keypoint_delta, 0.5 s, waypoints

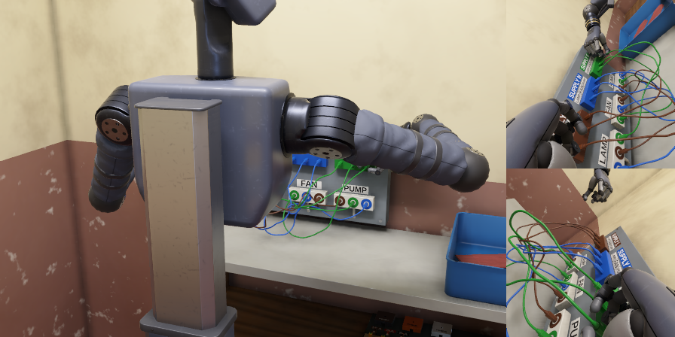R 310 466 1550, -20 91 37, -86 -35 37, 8, tips 18 31 107, 18 63 108, 6 43 74, -10 40 65, -21 39 59. L -111 418 1632, 35 91 23, -94 34 6, 32, tips 16 -15 108, 16 -79 109, 7 -44 74, -10 -40 66, -21 -39 60. Base. Camera 673, 0 28 96, 100 2 0

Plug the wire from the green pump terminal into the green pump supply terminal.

R504486490515505493486493507t498487501i498514500m500500501r500500500l500500500 L500500500496501500505498499t500500500i500500500m500500500r500500499l500500500 B500500500
